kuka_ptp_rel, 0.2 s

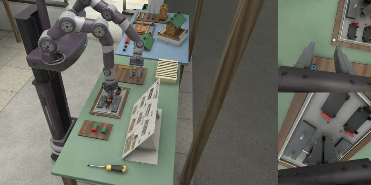R joints -15 46 42 91 -152 0 -148, 365 -107 35, 0 1 -100, 70 71 1, 8. L joints -5 37 69 33 -143 -45 -112, 502 56 114, 0 -42 -91, -100 -1 0, 48. Torso joints 876. Base. Camera 701 -1195 1074, -10 74 -66, 98 17 5

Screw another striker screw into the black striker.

R: PTP_REL {A1 0.29, A2 0.89, A3 -1.21, A4 0.34, A5 12.76, A6 -0.34, A7 12.74}
R: GRIP(6.8)
L: PTP_REL {A1 -0.02, A2 -0.16, A3 0.13, A4 0.08, A5 0.04, A6 0.07, A7 -0.03}
